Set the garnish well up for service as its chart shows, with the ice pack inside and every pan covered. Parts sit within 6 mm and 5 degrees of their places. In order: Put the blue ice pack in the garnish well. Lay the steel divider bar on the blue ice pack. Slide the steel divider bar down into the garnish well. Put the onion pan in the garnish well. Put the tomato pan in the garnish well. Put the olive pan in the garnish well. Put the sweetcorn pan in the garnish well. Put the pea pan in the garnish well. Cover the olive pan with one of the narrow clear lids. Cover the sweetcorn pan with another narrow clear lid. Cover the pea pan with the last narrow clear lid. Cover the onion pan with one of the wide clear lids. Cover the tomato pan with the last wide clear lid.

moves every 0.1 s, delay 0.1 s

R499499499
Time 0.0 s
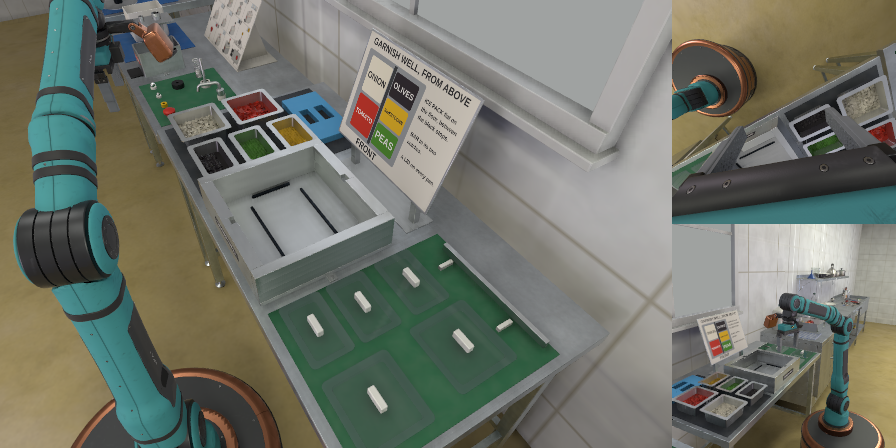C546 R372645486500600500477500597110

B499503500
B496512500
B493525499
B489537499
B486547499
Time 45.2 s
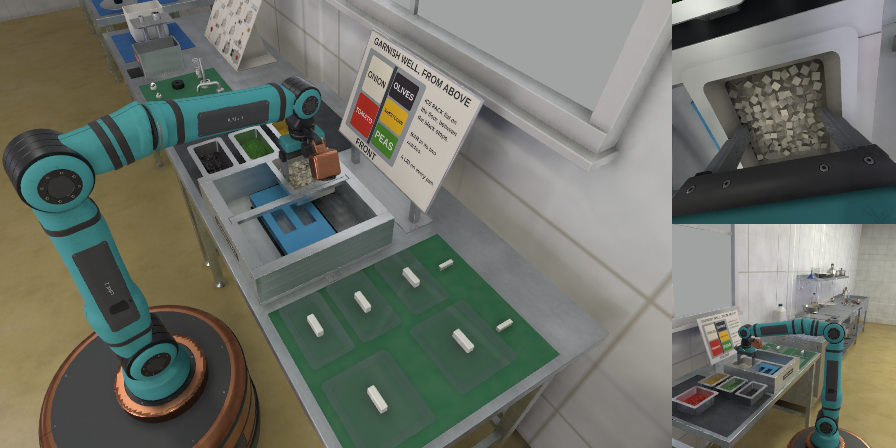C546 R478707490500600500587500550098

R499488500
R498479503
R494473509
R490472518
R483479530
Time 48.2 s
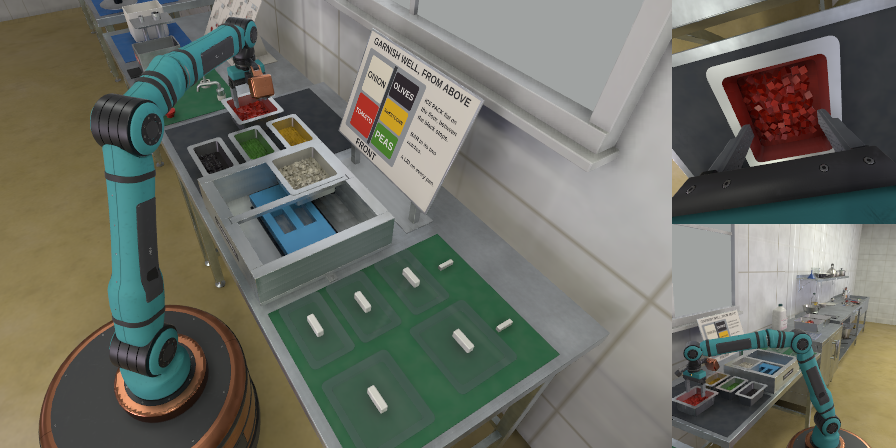C546 R429708586500600500587500550090

R500523499
R499522499
R499515499
hold
hold
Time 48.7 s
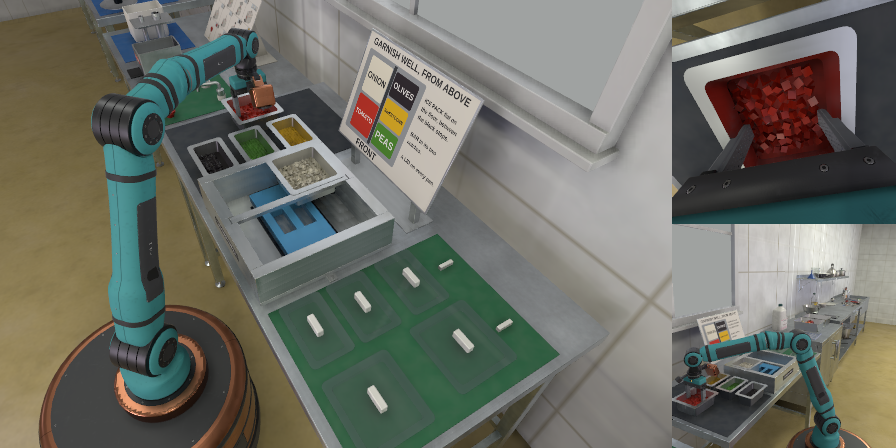C546 R429717586500600500587500550090

hold
hold
R499498499500500500520
hold
hold
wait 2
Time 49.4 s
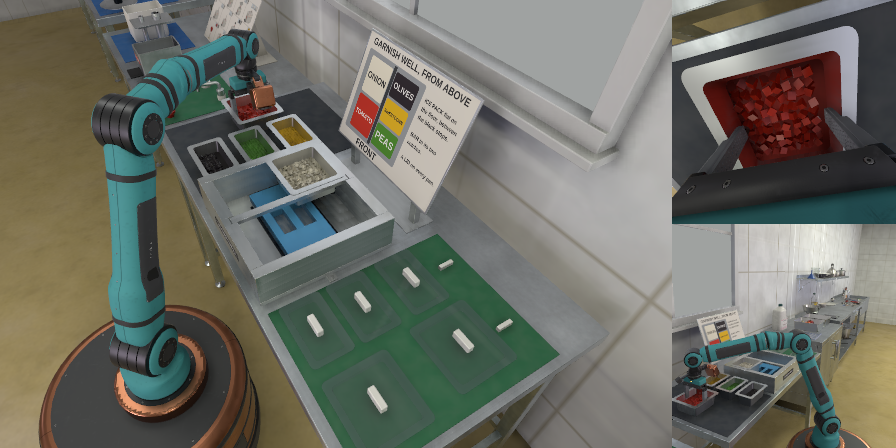C546 R429717586500600500587500550108

hold
R500488499
R500475499
R500455498
R499441496
R500436491
R501439484
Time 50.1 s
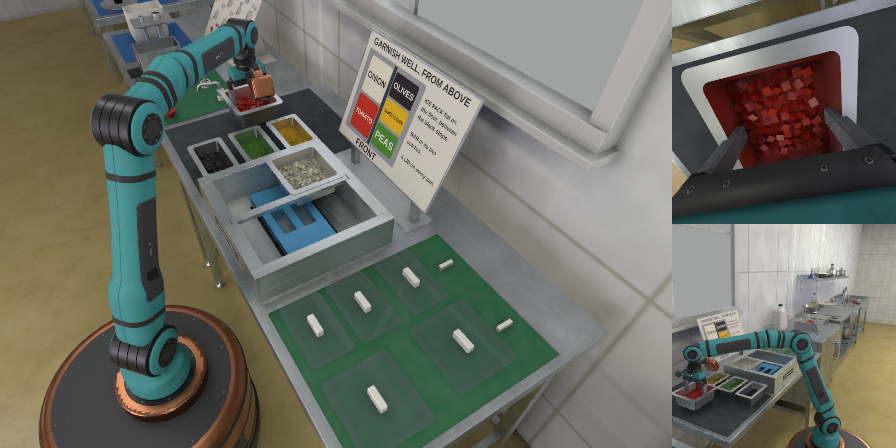C546 R430703586500600500587500550108

R502449473
R503459463
R504471451
R505480441
R506489433
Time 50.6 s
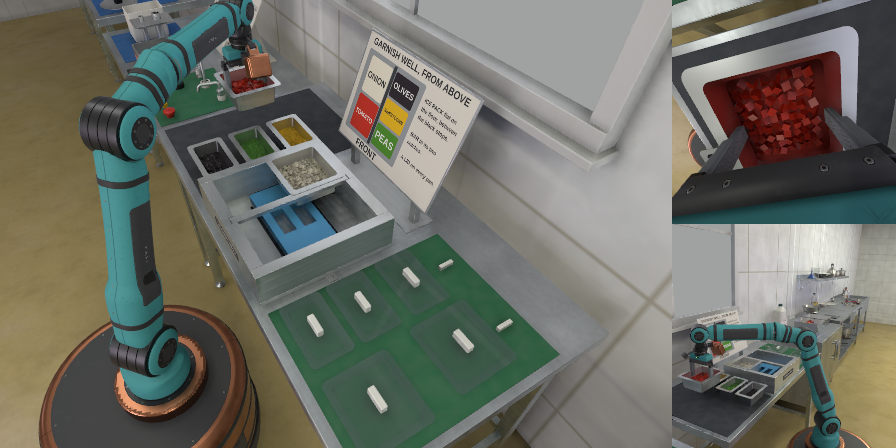C546 R431687575500600500587500550108

R506493429
R506496428
R506496428
R507497429
R507497429
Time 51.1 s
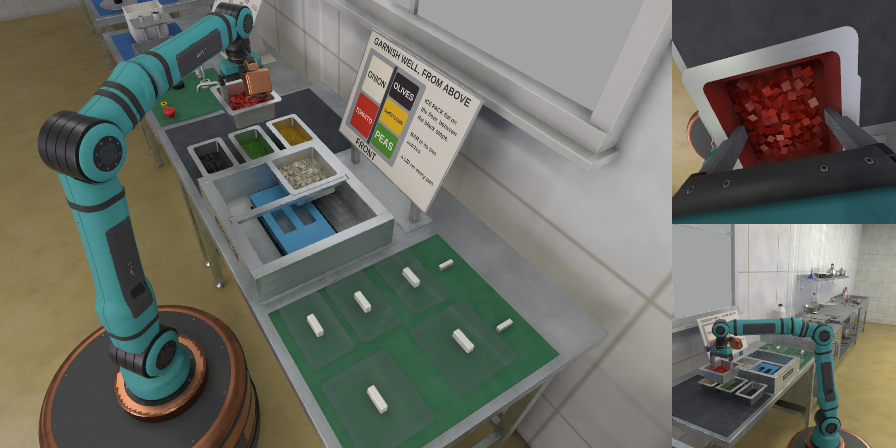C546 R434685543500600500587500550108

R507497429
R506497428
R506497428
R506497428
R507497428
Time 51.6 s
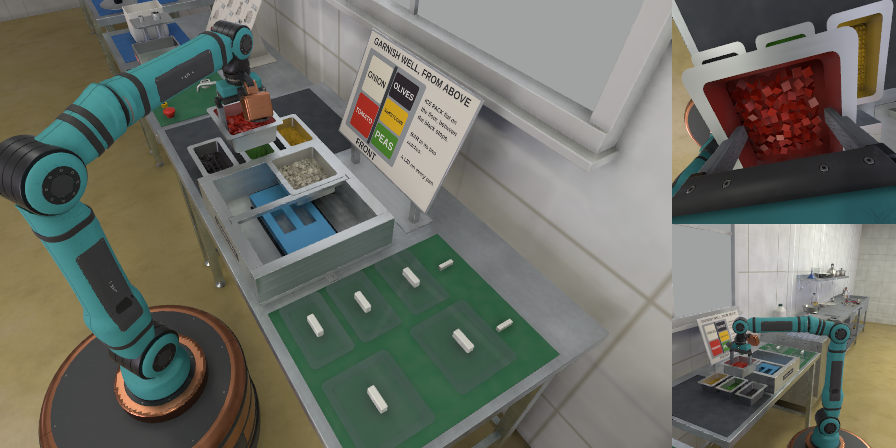C546 R437685517500600500587500550108

R507497428
R507497428
R507498429
R506500433
R505504441
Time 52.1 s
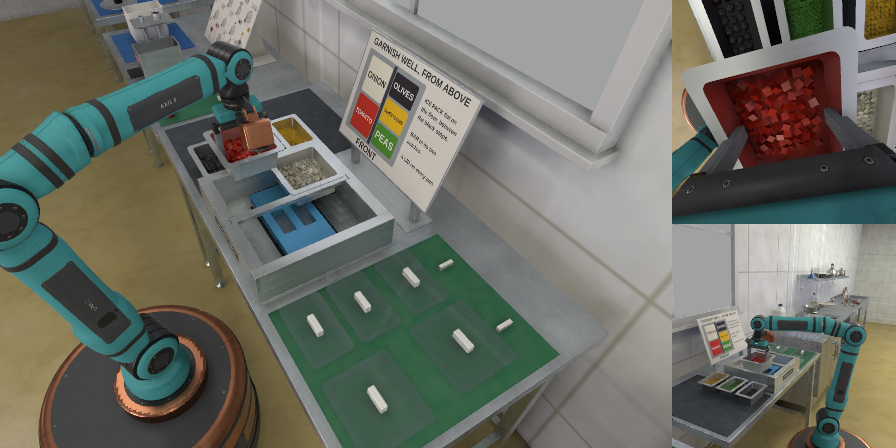C546 R440685487500600500587500550108

R504509456
R503512472
R502509486
hold
hold
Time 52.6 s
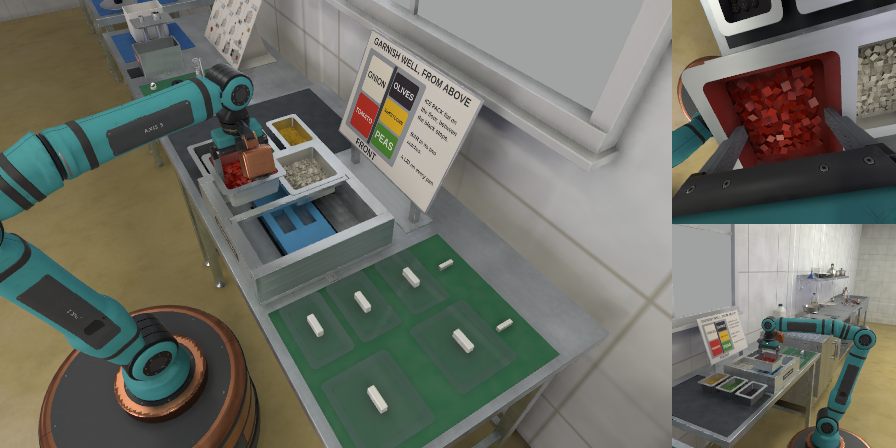C546 R442689469500600500587500550108

hold
R499505500
R499514500
R499524500
R499530500
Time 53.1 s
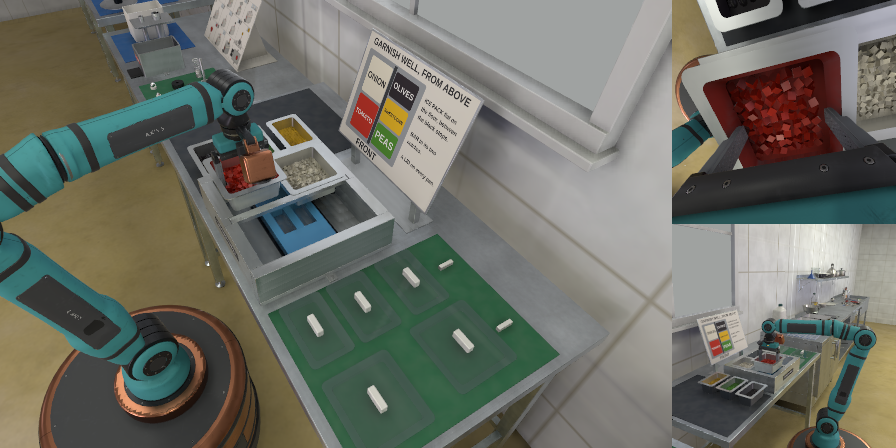C546 R442693469500600500587500550108

R498532500
R498530500
R499524499
R499516499
R499509499
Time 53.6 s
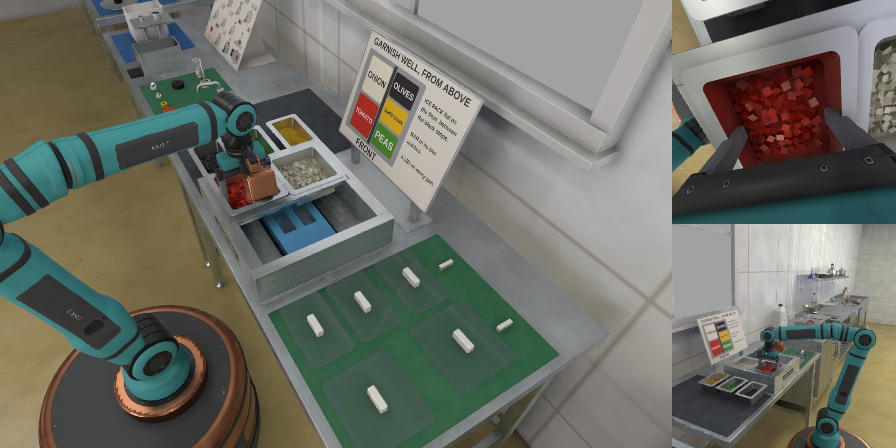C546 R442706470500600500587500550108

hold
hold
hold
R499499500500500500490
R499498500500500500490
R499497500500500500492
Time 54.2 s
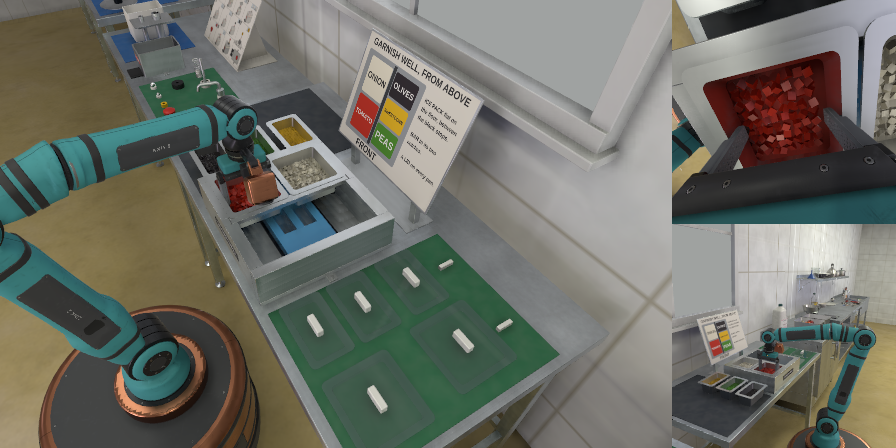C546 R442707469500600500587500550098

R499495500
R499488500
R497480502
R493474508
R488473516
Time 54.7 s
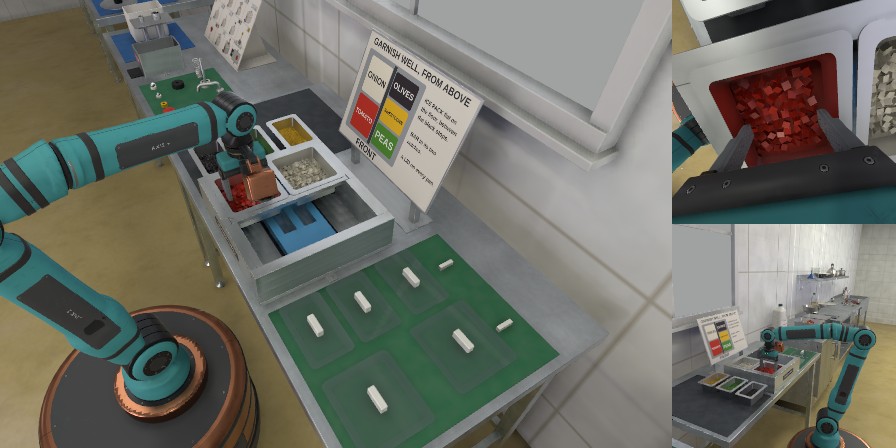C546 R442704470500600500587500550090

R480479527
R473487537500500500460
R466493547500500500460
R461497553500500500461
R458499557
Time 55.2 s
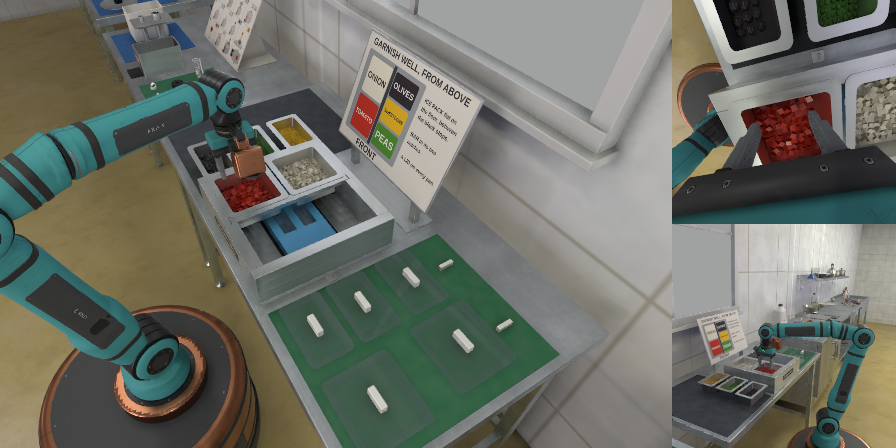C546 R434696481501600499587500550056

R458500558
R458504557501500501500
R460508555
R466516547
R473523536
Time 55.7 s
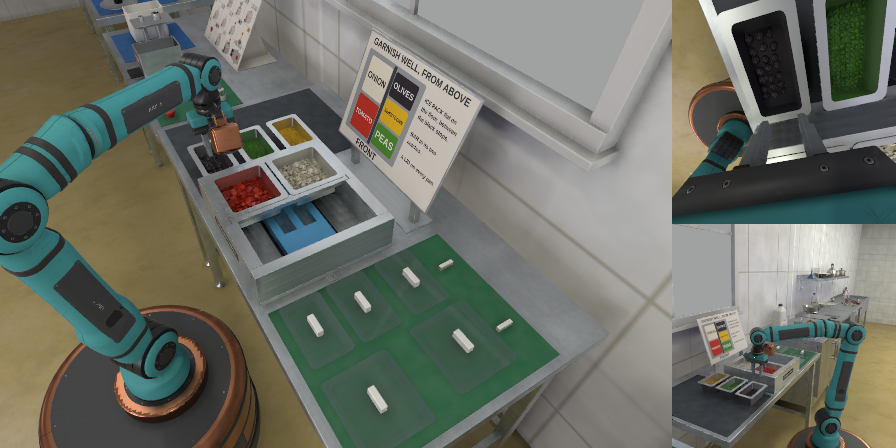C546 R417697505501600499587500550038

R482527523
R489526512
R495518505
hold
hold
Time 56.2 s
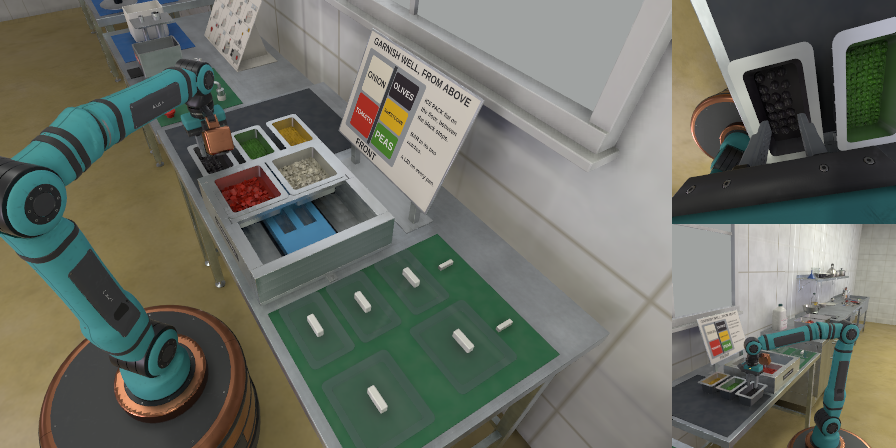C546 R410708516500600500587500550038

R499500499
hold
hold
R499507499
R499515499
R499521499
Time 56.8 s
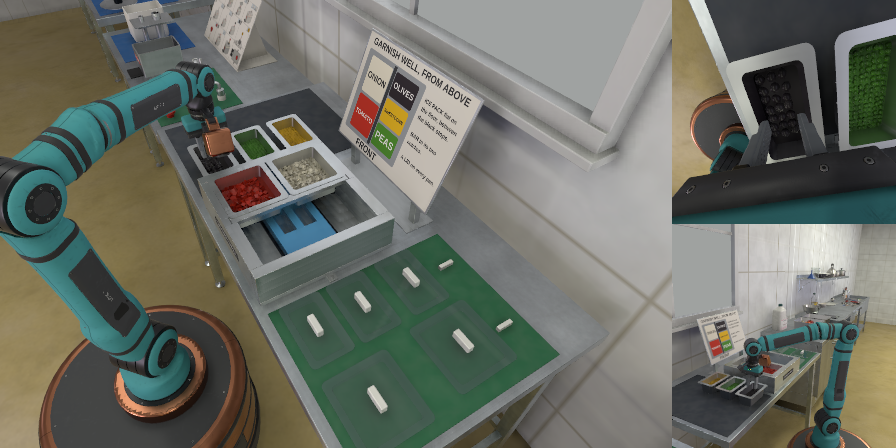C546 R409708516500600500587500550038

R500520499
R500514499
hold
R499501499
hold
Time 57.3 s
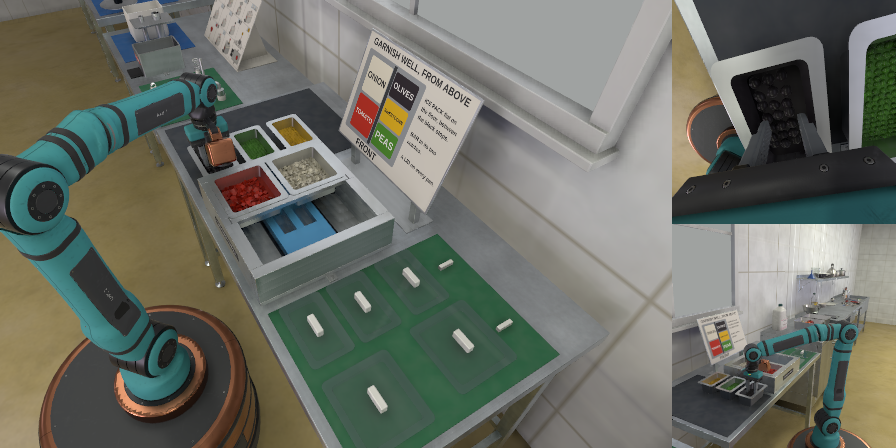C546 R410716516500600500587500550038

hold
R499499499500500500520
hold
hold
hold
hold
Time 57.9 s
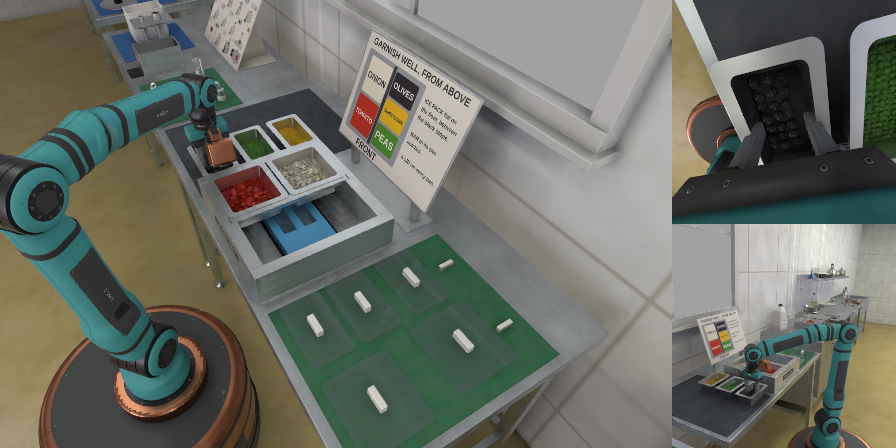C546 R409716516500600500587500550055

hold
R500488499
R500475499
R500457499
R500445498
R505439495
R511441491
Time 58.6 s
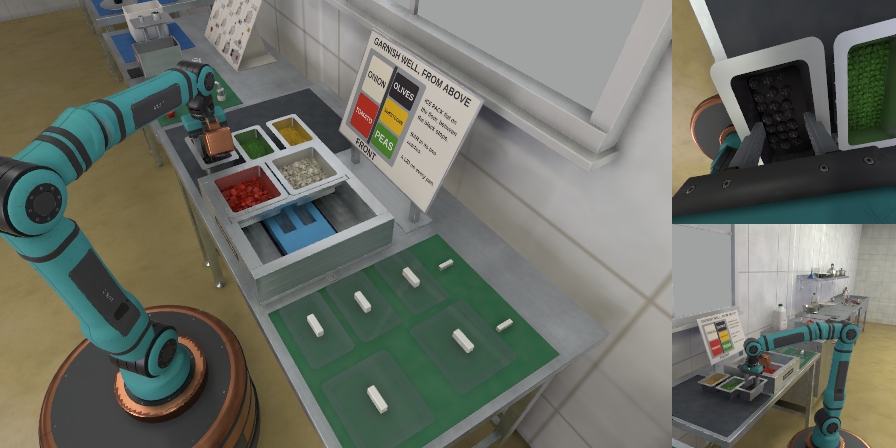C546 R410705516500600500587500550055

R520449486
R528459481
R539471474
R547481469
R554489464
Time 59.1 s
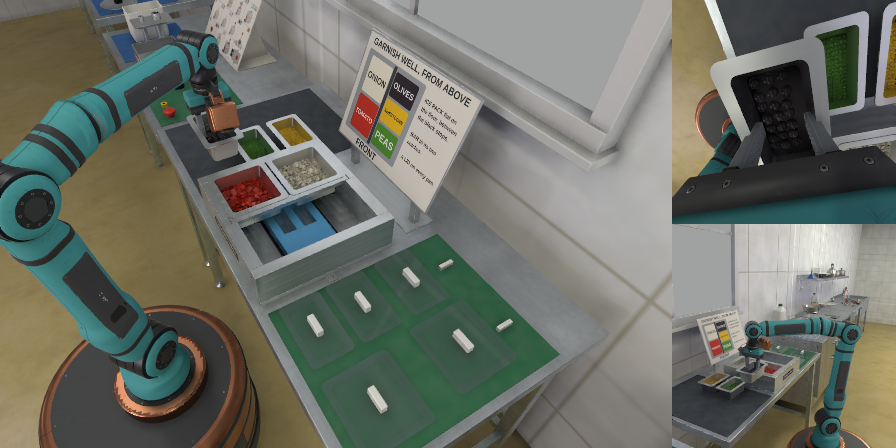C546 R419686510500600500587500550055

R557495463
R558498462
R559499461
R559499461
R559499461
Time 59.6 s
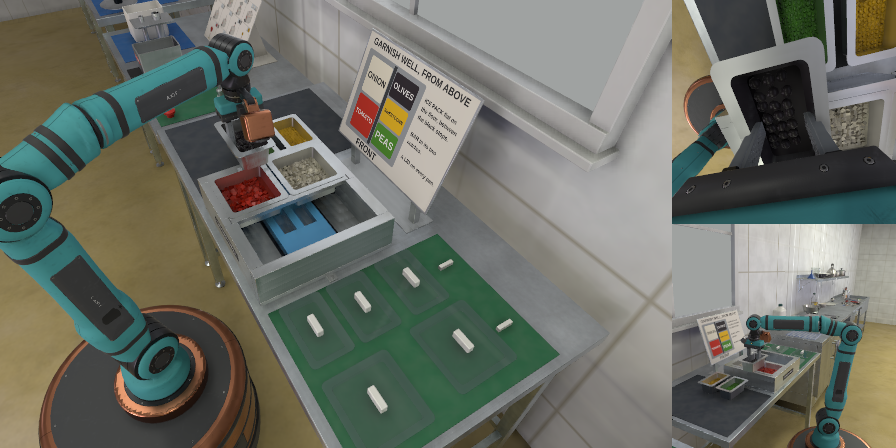C546 R442683495499600500587501550055

R559499461
R559499461
R559498461
R559499462
R559499462
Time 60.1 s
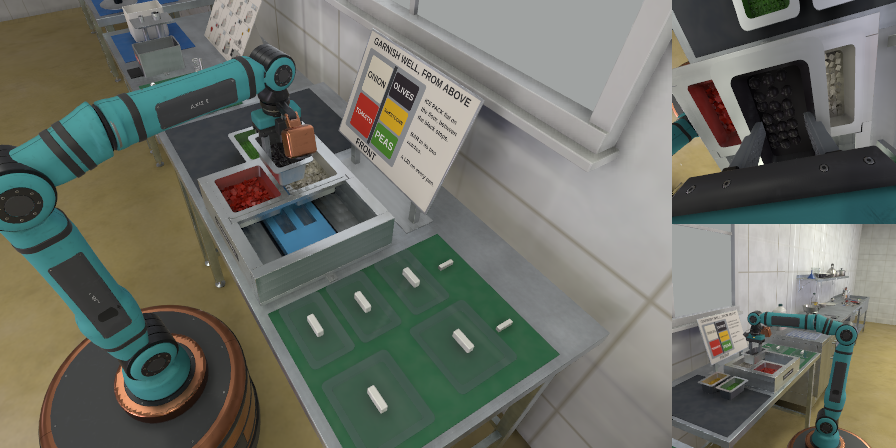C546 R467683480499600500587501550055

R559499461
R559499461
R559500461
R555503464
R548507468
